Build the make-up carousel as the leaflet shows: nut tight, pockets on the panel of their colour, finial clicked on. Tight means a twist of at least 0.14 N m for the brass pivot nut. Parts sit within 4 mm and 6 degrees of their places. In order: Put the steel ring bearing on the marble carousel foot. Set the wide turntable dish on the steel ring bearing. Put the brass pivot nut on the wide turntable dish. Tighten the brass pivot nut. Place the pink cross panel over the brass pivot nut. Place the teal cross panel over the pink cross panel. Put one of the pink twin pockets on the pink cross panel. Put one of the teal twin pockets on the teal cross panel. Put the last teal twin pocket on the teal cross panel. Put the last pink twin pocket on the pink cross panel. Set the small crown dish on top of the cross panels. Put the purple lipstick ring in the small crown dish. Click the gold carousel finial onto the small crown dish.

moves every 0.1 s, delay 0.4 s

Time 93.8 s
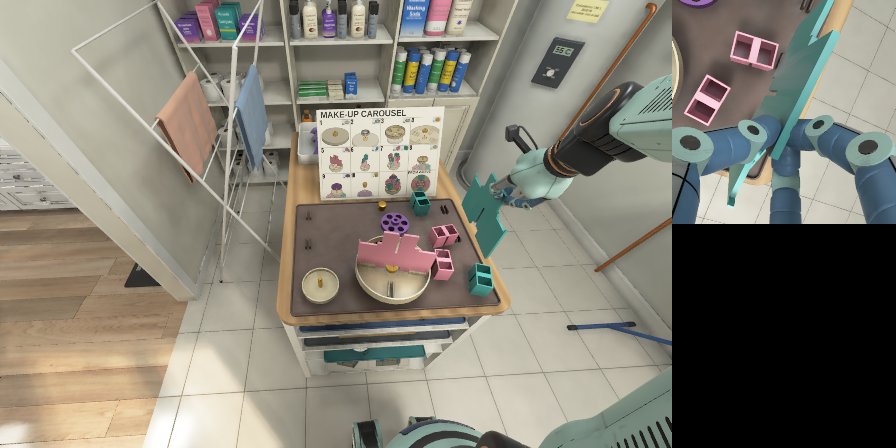C550 R588598347501591542600500498000t500490646i505504645m495504646e552507245

R449483484499504501500
R447487491500503501500
R447491498500502501500
R450498506
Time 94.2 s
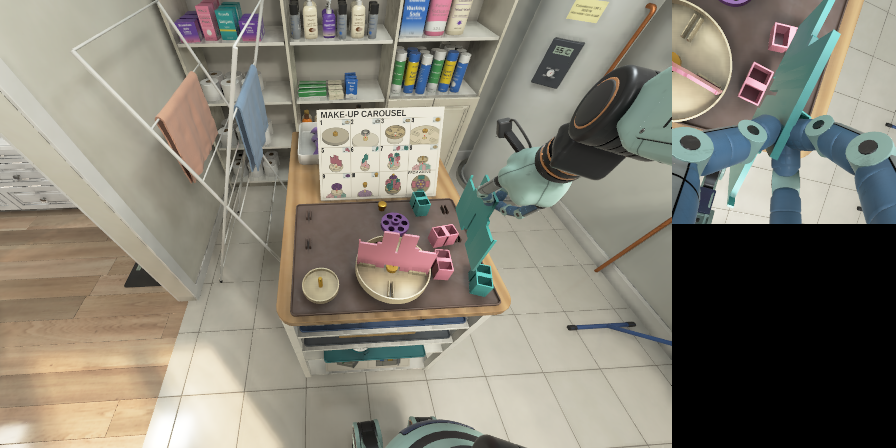C550 R570588334505591542599500488000t500490646i505504645m495504646e548507224

R456505511
R470512510500500501500
R485516506
R495511502
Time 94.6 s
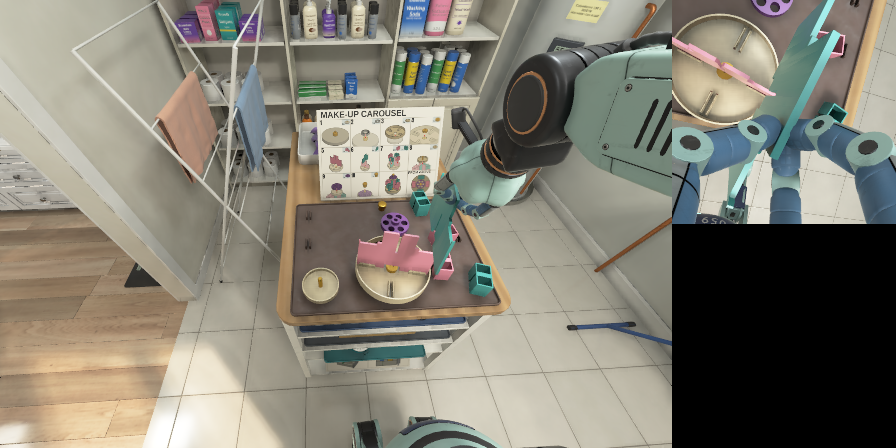C550 R548583331507591542599499484000t500490646i505504645m495504646e556507222

hold
hold
R499499501
R499500501
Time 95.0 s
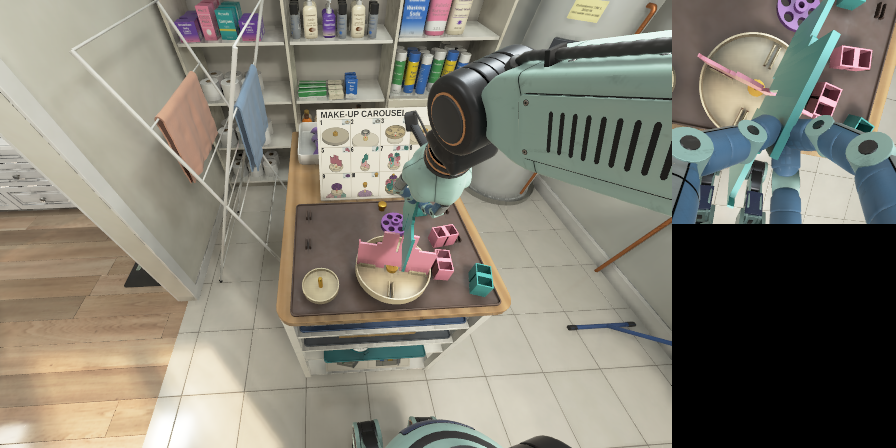C550 R537588334507591541599500484000t500490646i505504645m495504646e557507228

R500502500501500500500
R500504500503500499500
R500506500
R500509500
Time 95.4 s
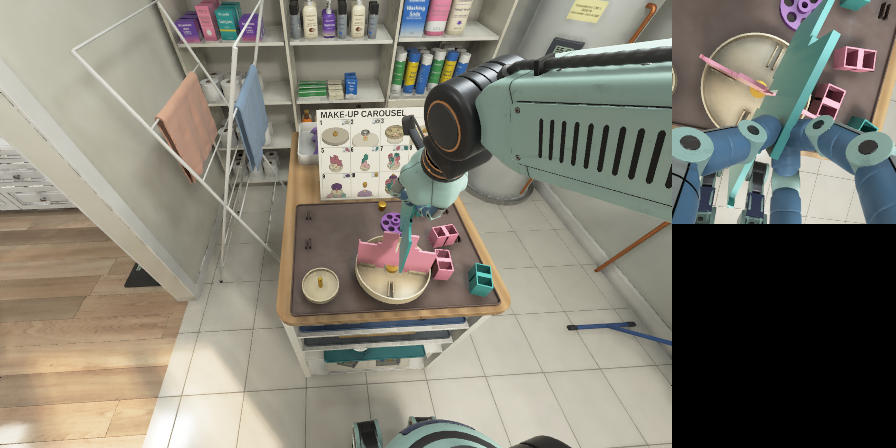C550 R537588334507591542599500484000t500490646i505504645m495504646e557507228

R500515500
R500519500
R500521500
R500522500
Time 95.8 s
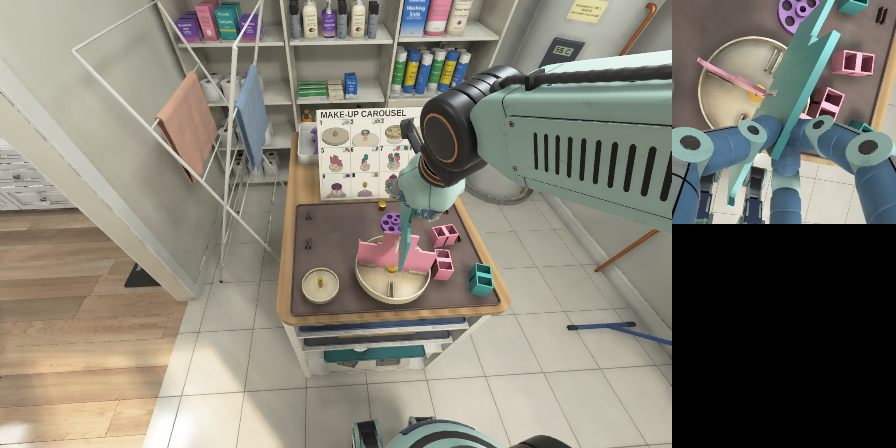C550 R537591334508589544599500484000t500490646i505504645m495504646e557507229

R500522500
R500522500
R500522500
R500522500
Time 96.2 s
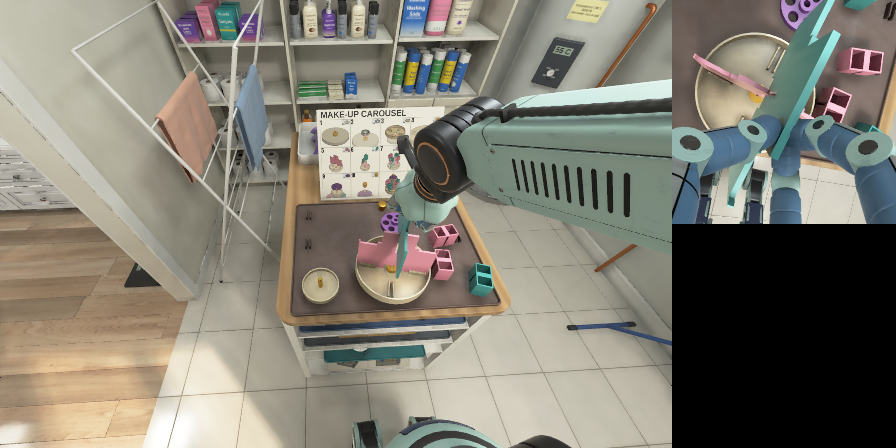C550 R537599334508590544599500484000t500490646i505504645m495504646e556506232

R500522499
R500520500
R500514500
R500508500
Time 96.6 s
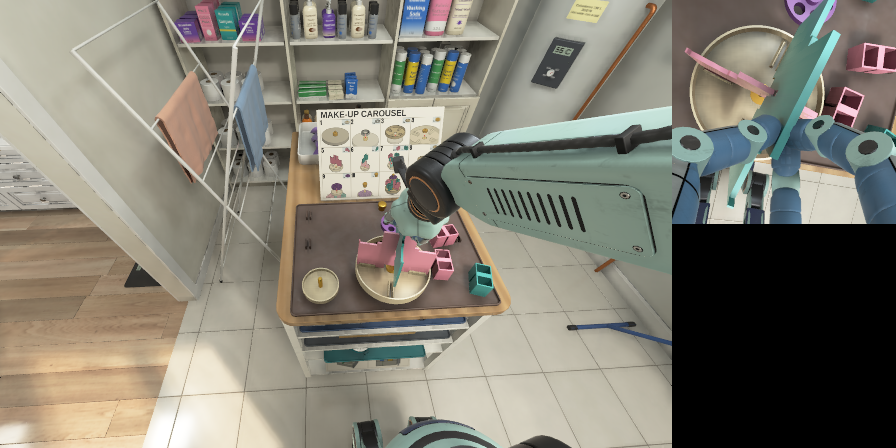C550 R537609335508590544599500484000t500490646i505504645m495504646e554506238

hold
hold
hold
R501501499
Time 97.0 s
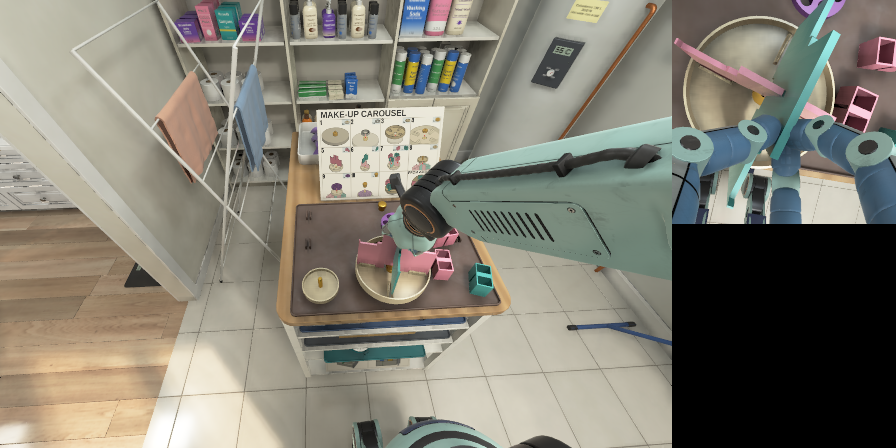C550 R537616334508590544599500484000t500490646i505504645m495504646e553507242

R501503499
R501506499501499500500
R500508499
R500510500500500500500
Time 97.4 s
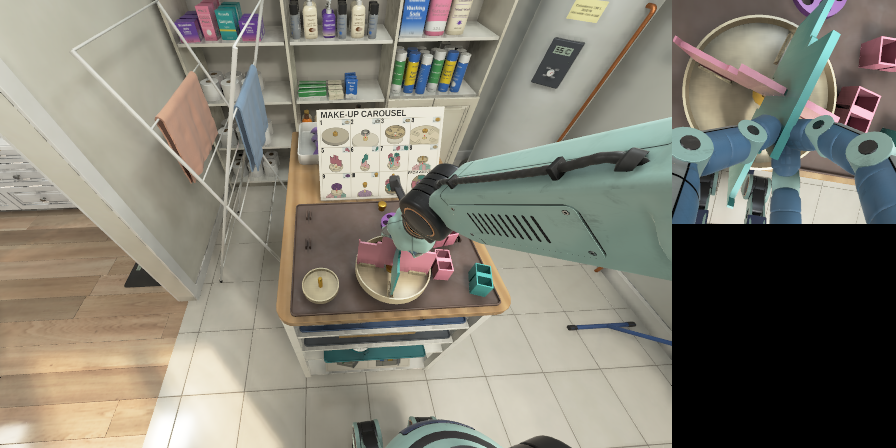C550 R537617334507590544599500484000t500490646i505504645m495504646e553507242

R500512500
R500511500
R500507500
hold
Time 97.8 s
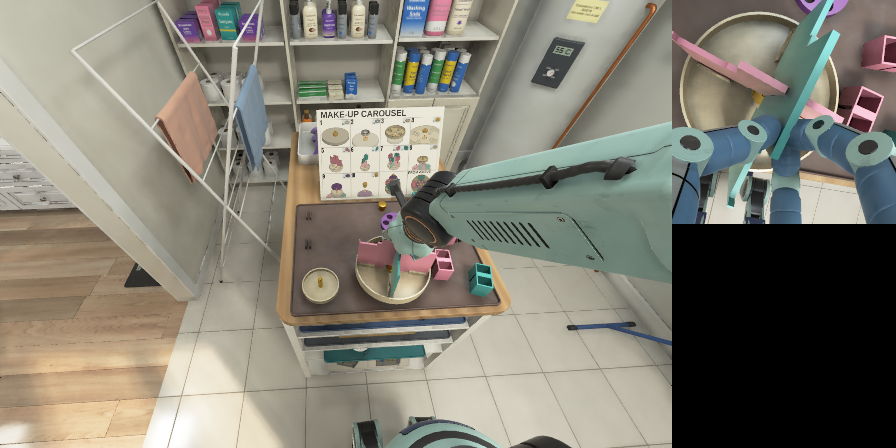C550 R538620334507589545599500485000t500490646i505504645m495504646e552507244

hold
hold
R500500500t500514492i484490488m517489487
Rt500499500i499500500m501500500
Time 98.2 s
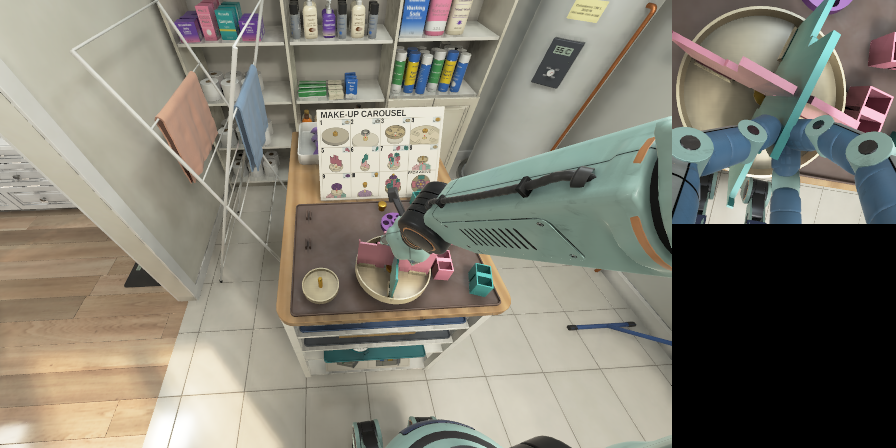C550 R538624334507589544599500485000t500490646i505504645m495504646e552507247

Rt500498500i502501500m498501500
Rt500496500i503502500m497502500
Rt500493500i507503500m491504500
Rt500492500i508503501
Rt500496500i507503501m492503500
hold
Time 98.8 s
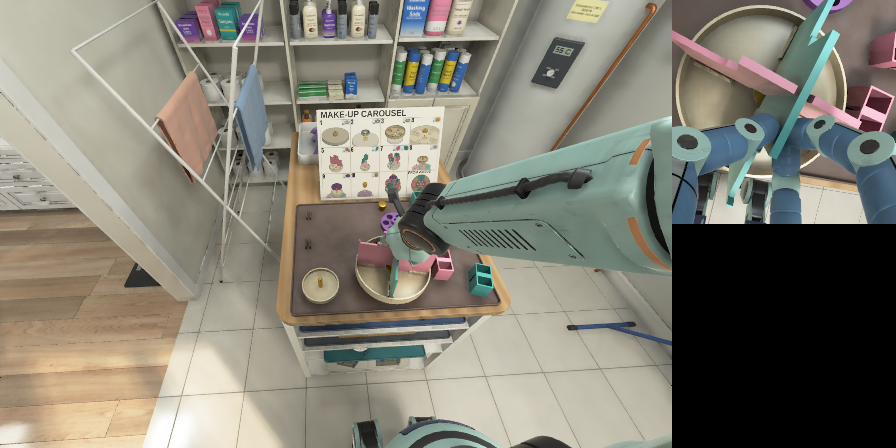C550 R538624334507589544599500485005t500487646i507506645m493506647e552507247

R500494500i502501501
R500482500t500501500
R505472504499500500500i501500500
R512467513498499500500i501500500
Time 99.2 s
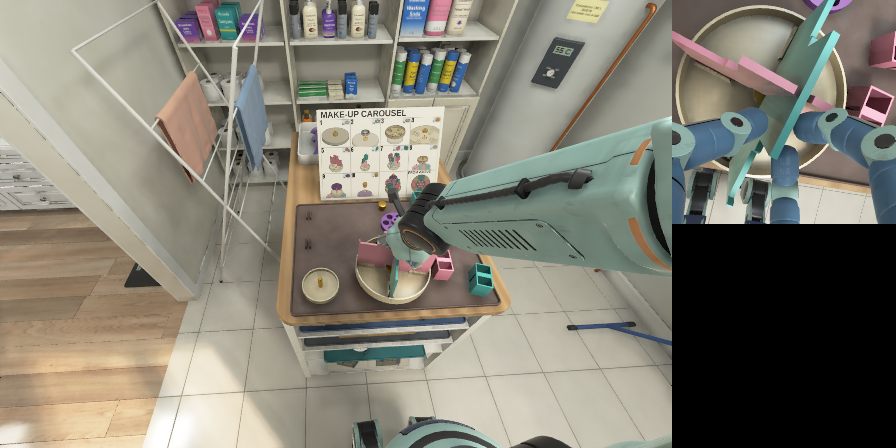C550 R538624334507589544599500485020t500480646i514509646m485509646e552507247

R522477526496496500500t500502499i497498498m502499499
R532499538494491499500t500505498i493496497m507496497
R537517545495484497500t500502499i497498499m503498499
R538527544498478494500t500506498i492495496m508495496
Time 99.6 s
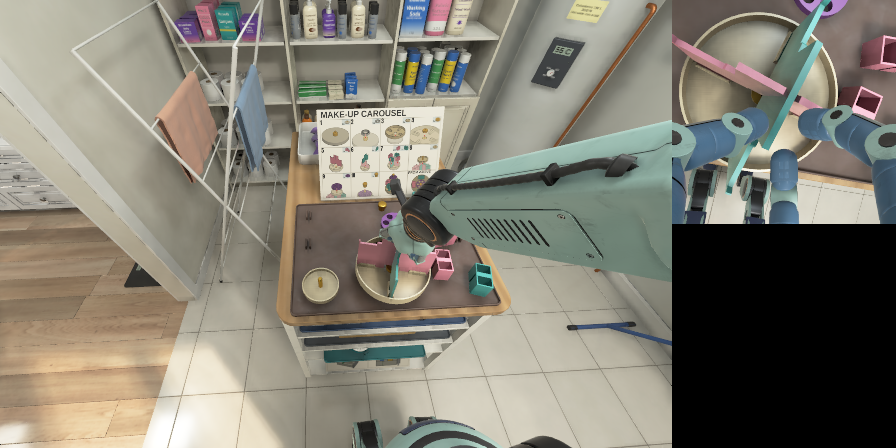C550 R539615336507590544599500485022t500481646i516509647m484509646e553507241

R536532541498475489500t500499501i501500501m500500501
R532536538493476484500t500505498i493496497m507496497
R526537535485481480500t500499501i501501501m499501501
R520534529477488477500t500498502i505503503m495503503
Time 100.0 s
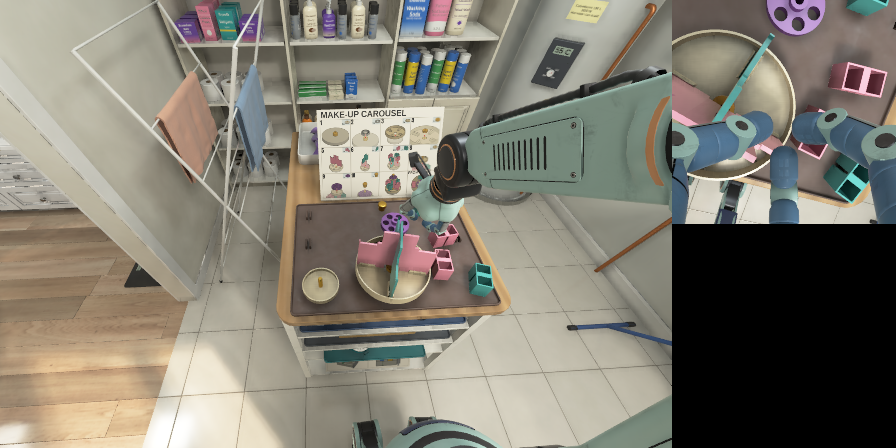C550 R552616352502593538600497503013t500484645i512507645m488507645e553510259

R516533524474495476500
R513536520476499477500
R508534514483500483500
R503528506492500492500
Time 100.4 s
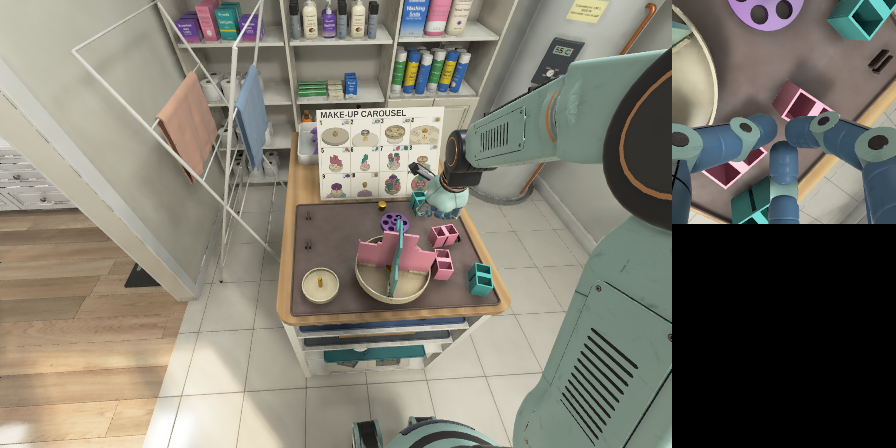C550 R565631367513596523591479536006t500487645i508505643m491505643e553523286

R500518501498500497500
R500508499
R500502500
hold
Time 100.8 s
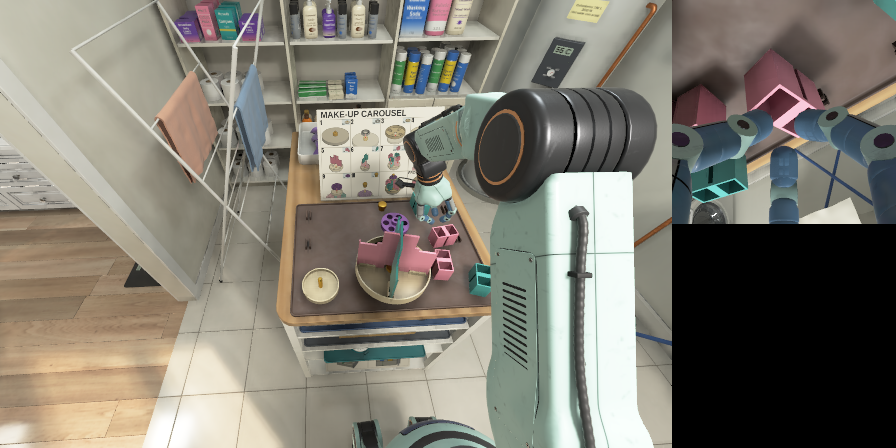C550 R571646374539592494582468547017t500483647i514508647m485509647e550541306

hold
R502507499
R504514499
R503516500
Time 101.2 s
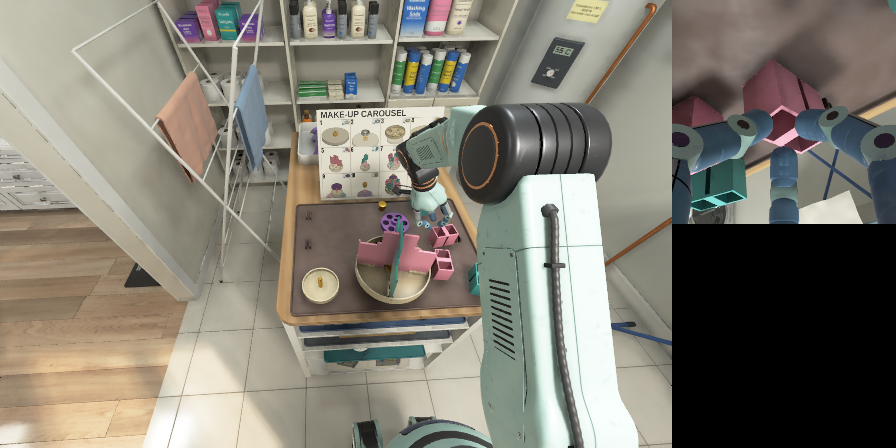C550 R571649374540591493582467547018t500483647i514508647m485509647e550542307

R501515500
R500513500
R499510500
R499505500
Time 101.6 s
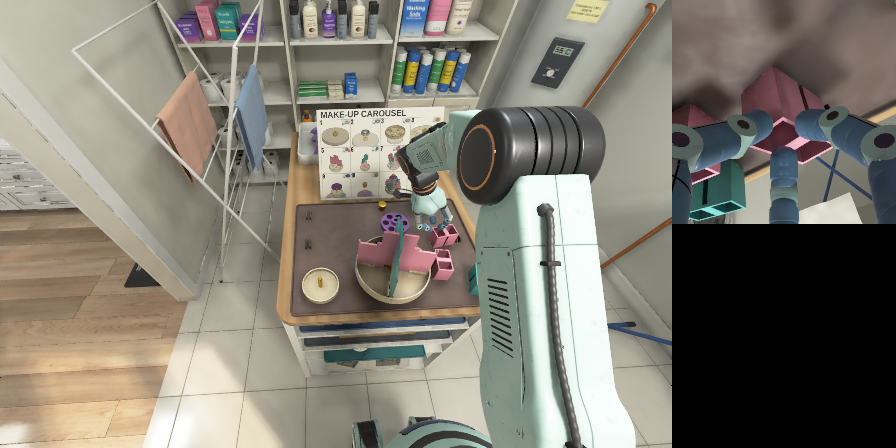C550 R572654374540591493582467547018t500483647i514508647m485509647e550544309

hold
hold
Rt500506500i495497500m505497500
hold
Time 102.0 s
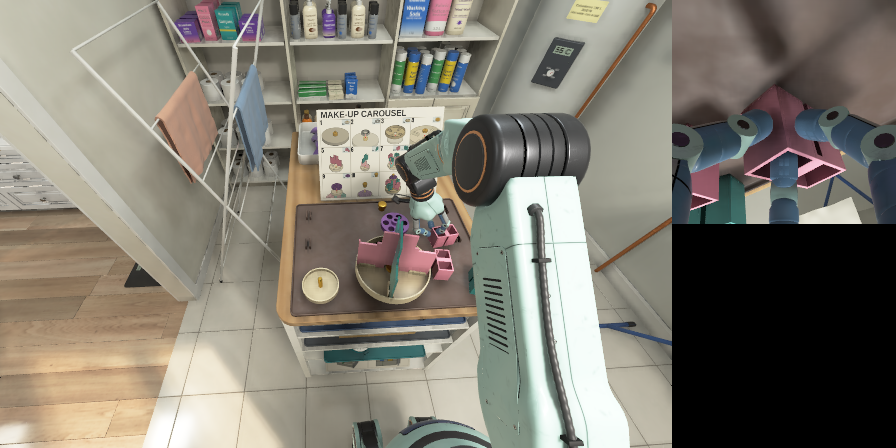C550 R572658374540591493582467547018t500483647i514508647m485509647e550547310

Rt500506500m505497500
Rt500506499i495497499m506497499
Rt500506500i495497500m506497500
Rt500503499i496498498m504497498
Rt500508495i488493492m511492492
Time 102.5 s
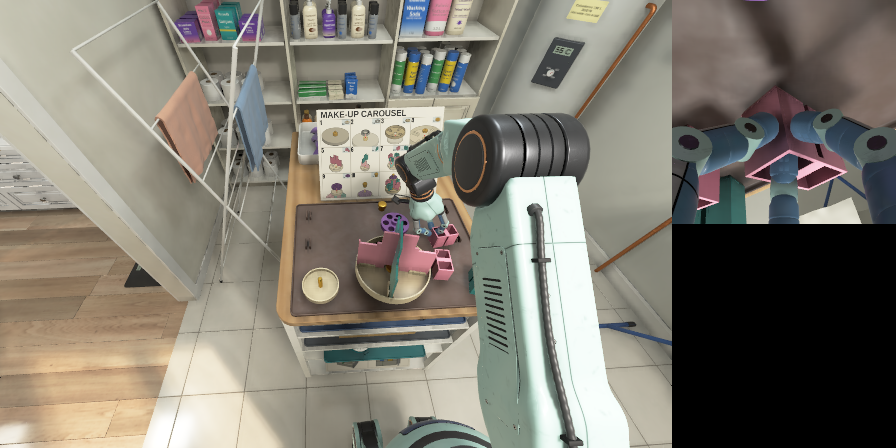C550 R572658374540591493582467547008t500489647i510506647m489506647e550547310

Rt500514490i481489485m518488485
Rt500517489i479487484m521487484
Ri480488485
hold
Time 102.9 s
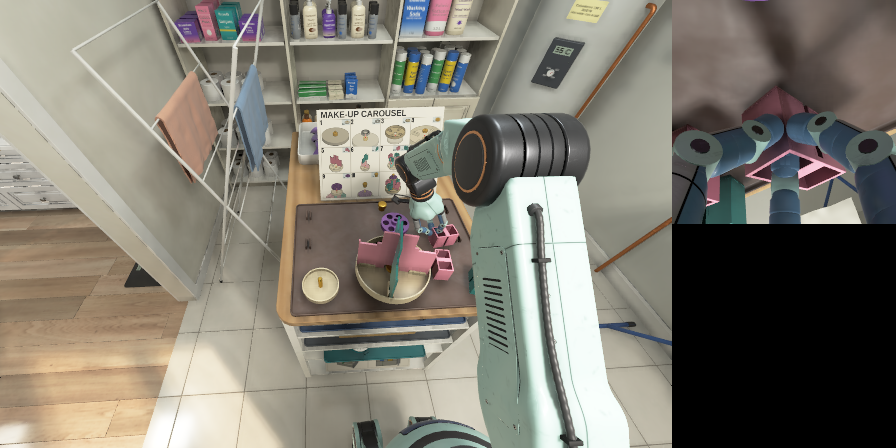C550 R572658374540591493582467547003t500491647i508505647m491505647e550547310

Rm520489485
hold
R500498500
R500489500
R498478501
R490467507500498500500
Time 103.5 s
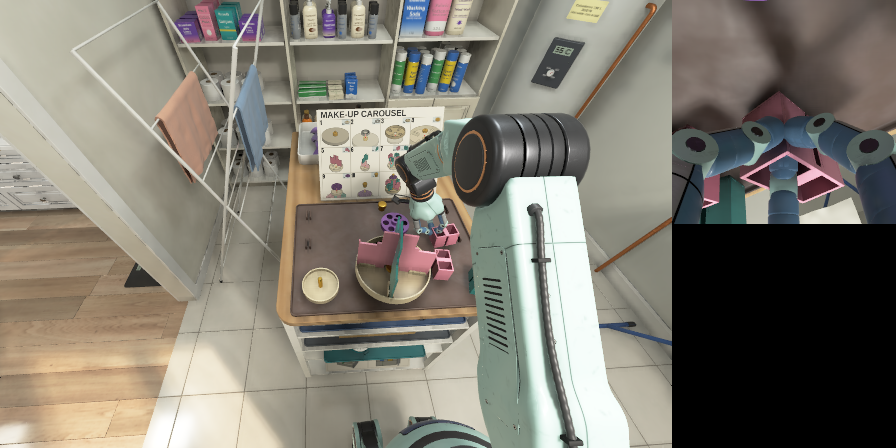C550 R572658374540591493582467547001t500492646i507504646m492504646e550547310

R479460512500495501500
R467459515499491502500
R458463513498487503500
R452467508497480505500t500517490i480487485m521488485
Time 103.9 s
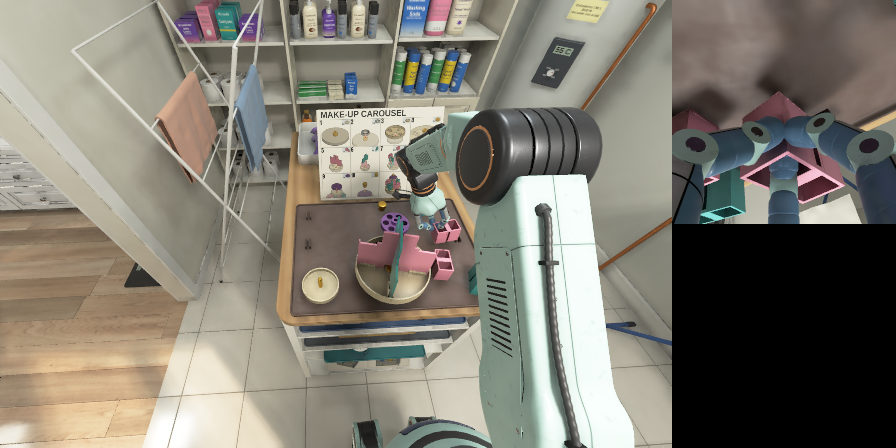C550 R570649375540591494581467548001t500492646i507504646m492504646e549543308

R450471501497474506500t500518489i480487484m521488484
R451474493497469505500
R453478486498466505500
R454481478499465505500
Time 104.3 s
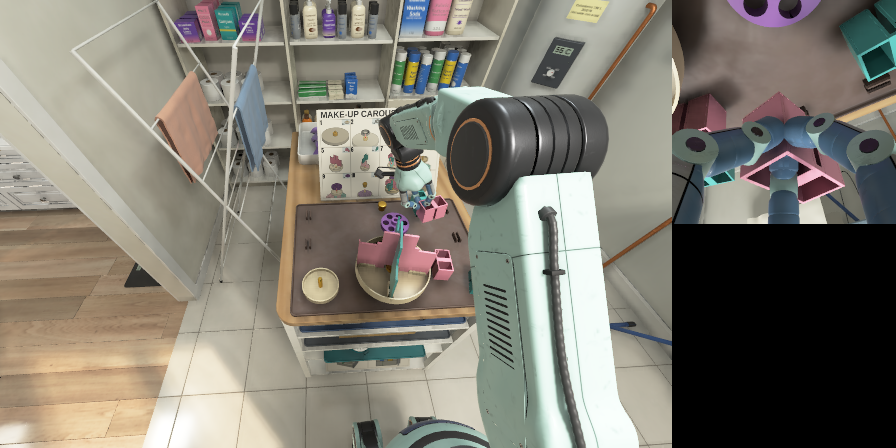C550 R553633380536593500571473565001t500492646i507504646m493504646e543538303

R456482471500466503500
R461485463500469502500
R464488456501472501500
R472491450501479501500
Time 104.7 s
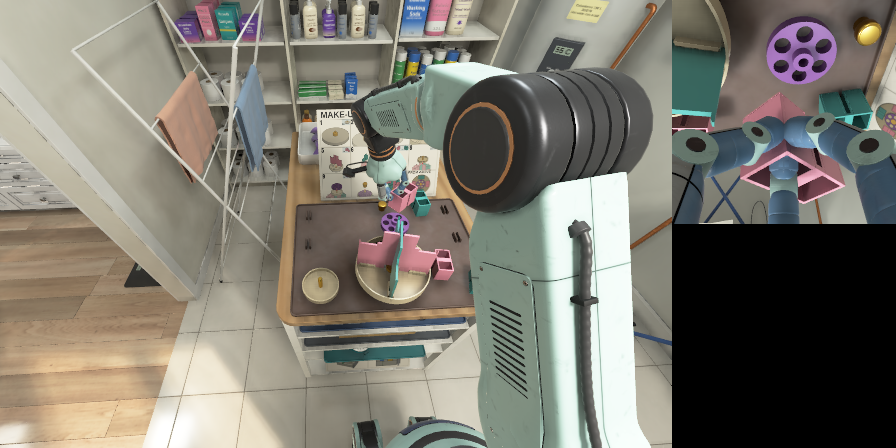C550 R531623375526596513531479593001t500492646i507504645m493504646e538527291

R480494446500484500500
R490498449500490500500
R499503459500496500500
R502508472
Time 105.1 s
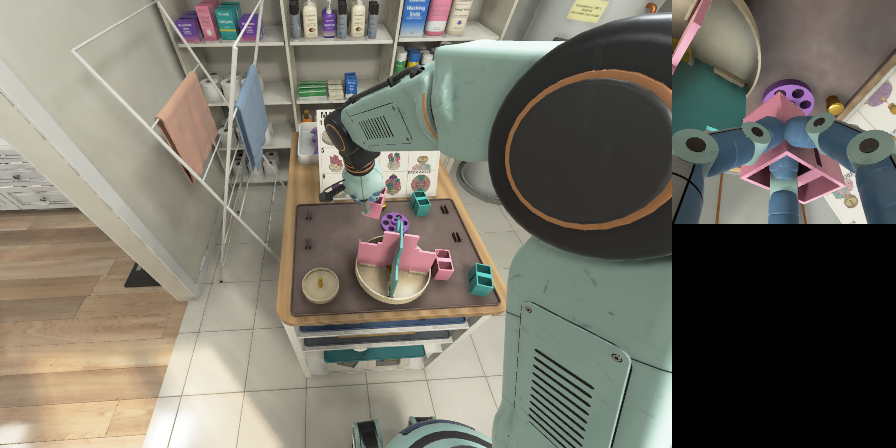C550 R516617356517596524491477597000t500492646i507504645m493504646e539516273

R502511485
R502508494
R501503499499500501500
hold
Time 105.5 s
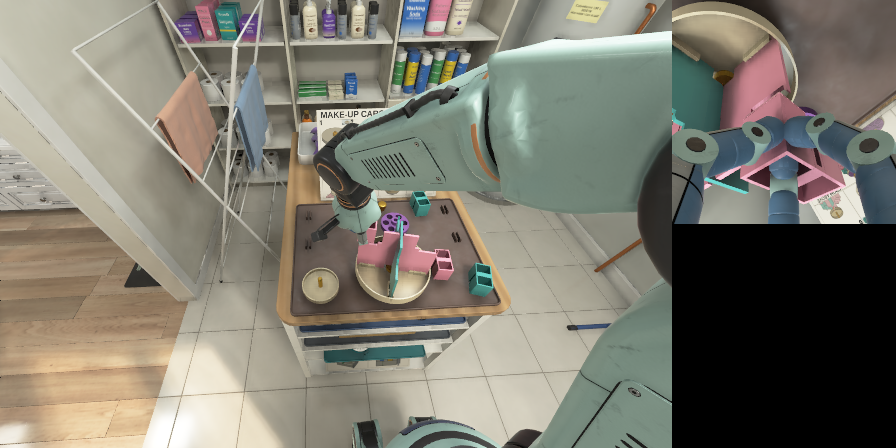C550 R513618338515595527481476595000t500492646i507504645m493504646e543511260

hold
R501501501499502499500
R501503502499503498500
R501505502499502498500
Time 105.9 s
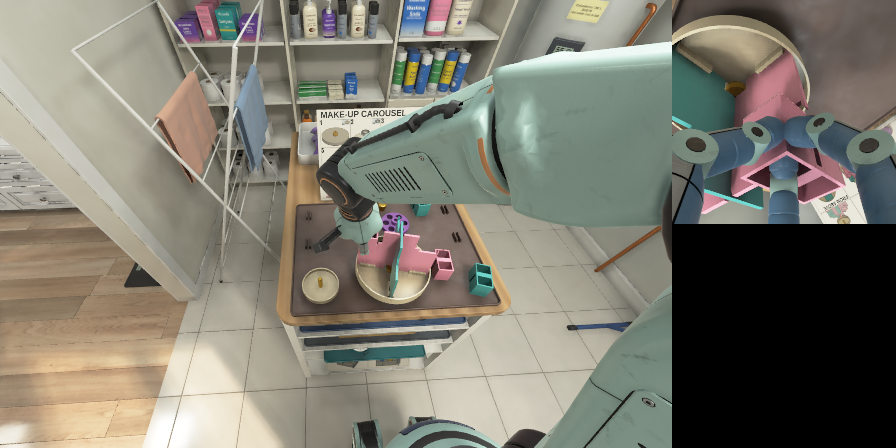C550 R514620336514596526482477596000t500492646i507504645m493504646e543511260

R500508501
R500513500500501500500
R500517500
R500519500
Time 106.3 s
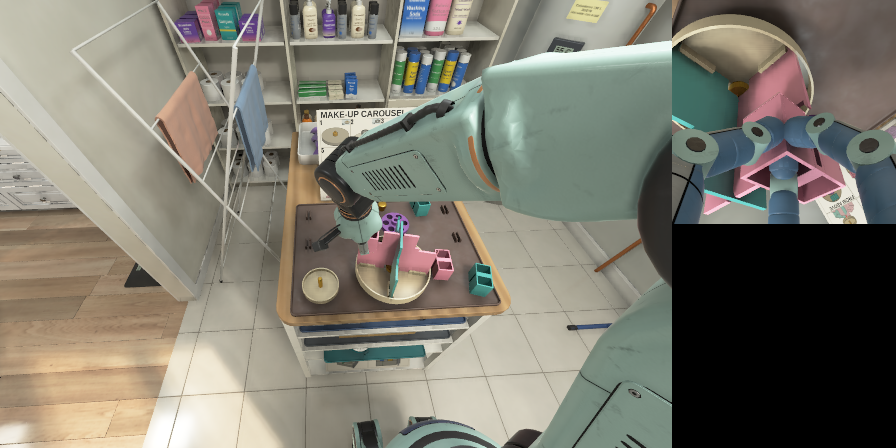C550 R514622337517596524484479596000t500492646i507504645m493504646e542511262

R500520500
R500520500
R500519500i480486485
R500514500
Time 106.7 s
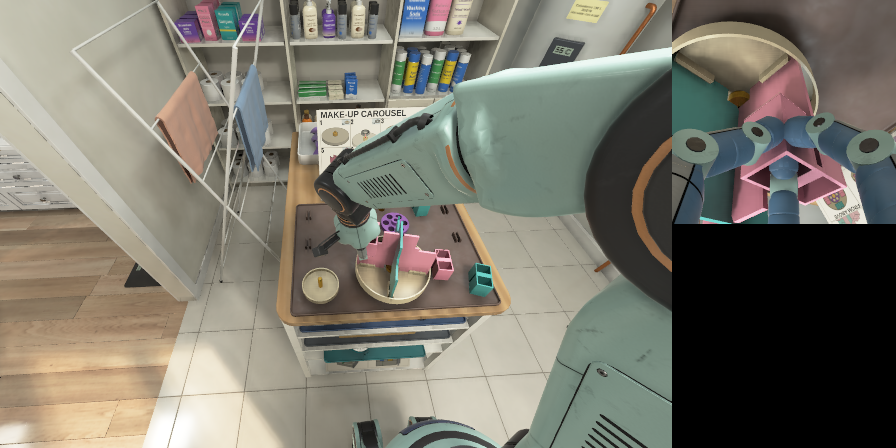C550 R514629337517596524485479597000t500492646i507504645m493504646e540513266

R501508499
R500503499
hold
hold
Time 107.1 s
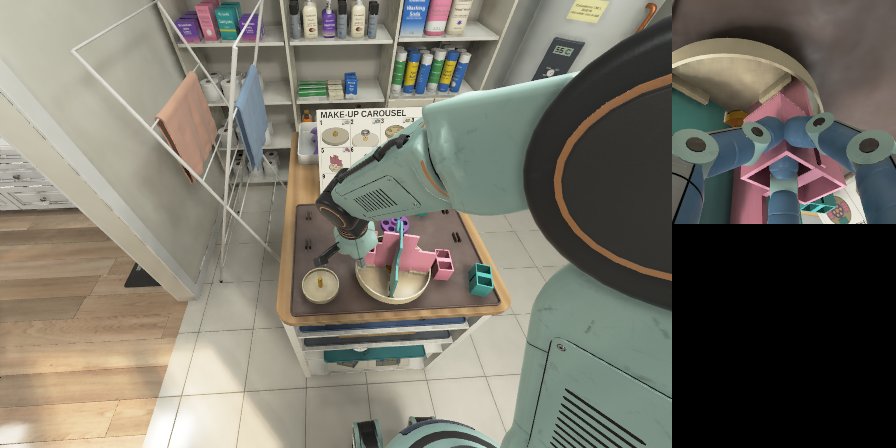C550 R514636337517596523485479597000t500492646i507504646m493504646e537515270

hold
Rt500509495i490493493m511493493
Rt500501500i499500500m501500500
Rt500498500i502501500m498501500
Rt500496500i503502500m497502500
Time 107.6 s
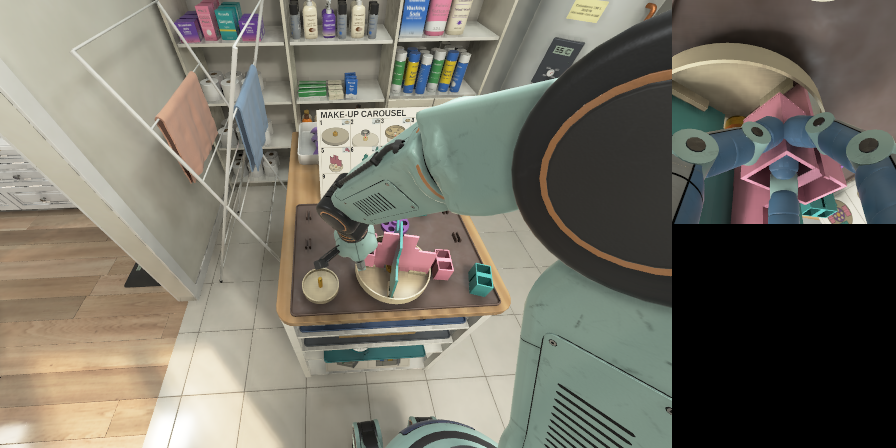C550 R514637337517596524485479597001t500492646i507504646m493504646e537515270

Rt500494499i505503499m495503499
Rt500494500i506503500m495503500
Ri504502500
Ri502501501
R500494500
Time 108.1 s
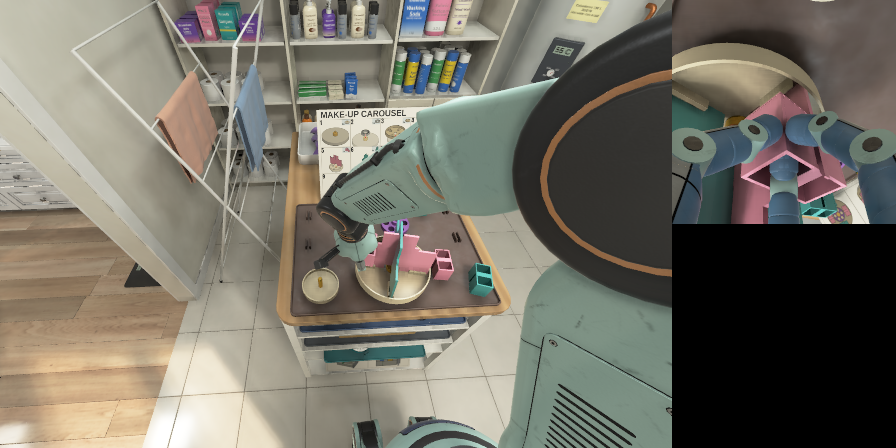C550 R514637337517596524485479597007t500489646i510505646m490506646e537515270

R500484500
R501473504501499501500
R502465511502499502500
R505467523503499503500
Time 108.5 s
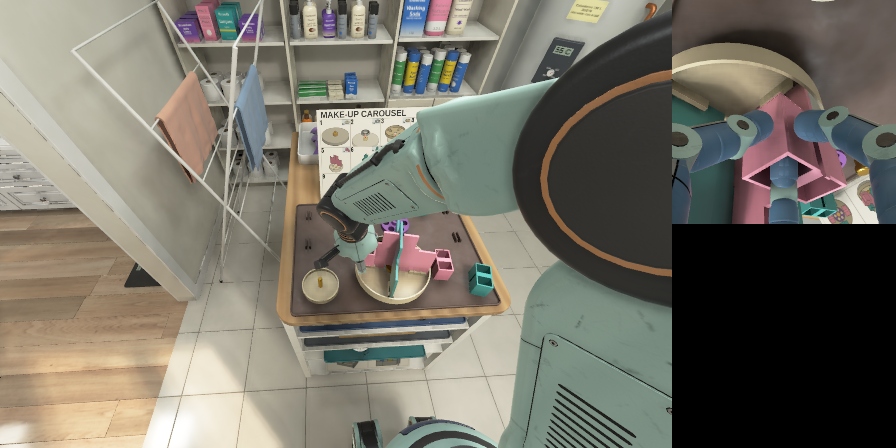C550 R514637337517596524485479597017t500484646i514508646m486508646e538515270

R511475536506498506500
R517486544508496508500
R522494545509494508500
R526501544508494506500
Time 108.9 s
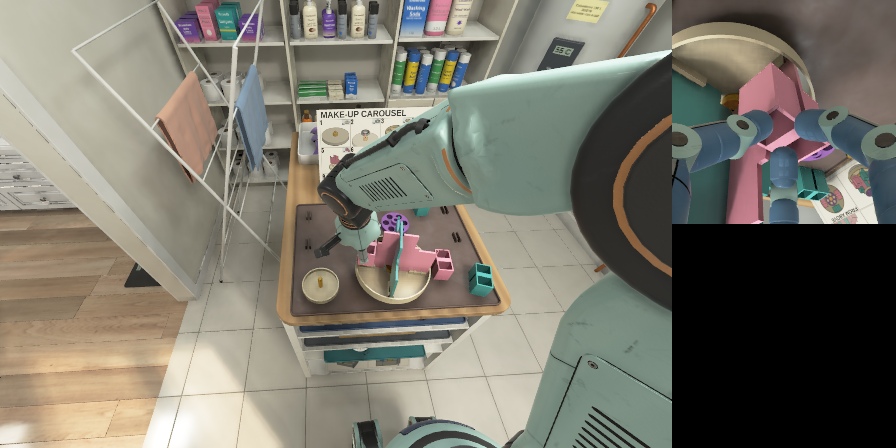C550 R515624341514596526484476596017t500483646i514508646m486508646e542512264

R529505543507494504500
R531508541505493501500
R533511539502492498500
R535514537501493496500
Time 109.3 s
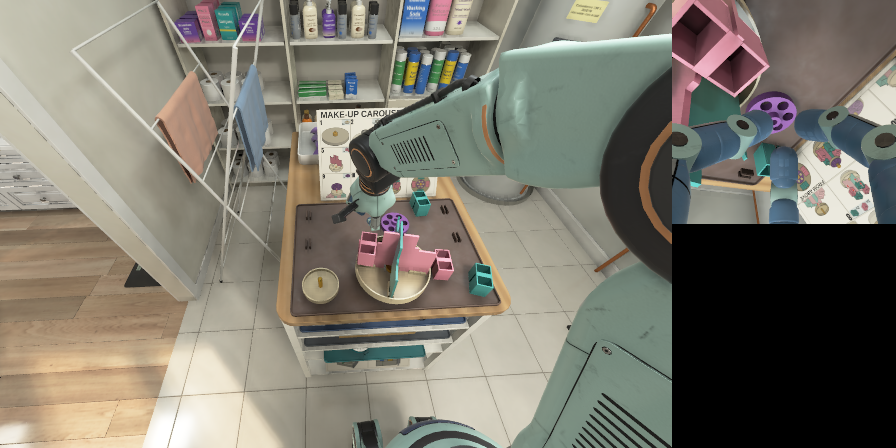C550 R522619359501593536481464592017t500483646i514508646m486508646e545514269

R536517535500494494500
R536518531498495492500
R537520528497497488500
R537522525496499485500
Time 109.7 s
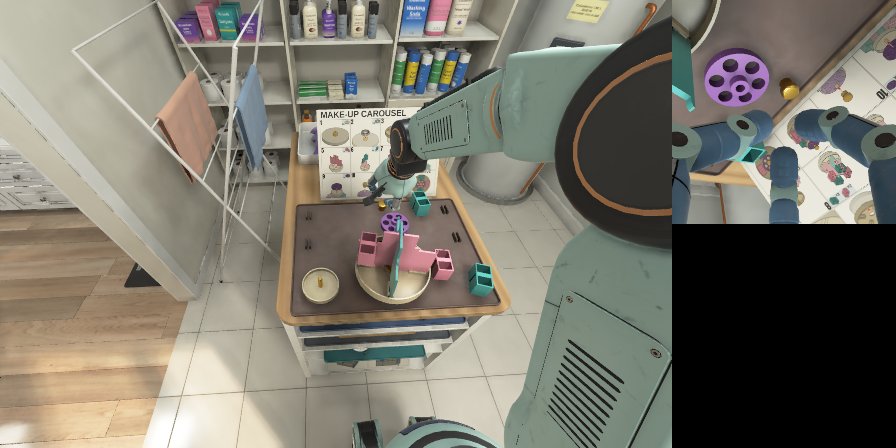C550 R535623377496591540472460587017t500483646i514508646m486508646e548520281

R537526521496500485500
R534528516497501487500
R528530510498501490500
R518529505499501493500
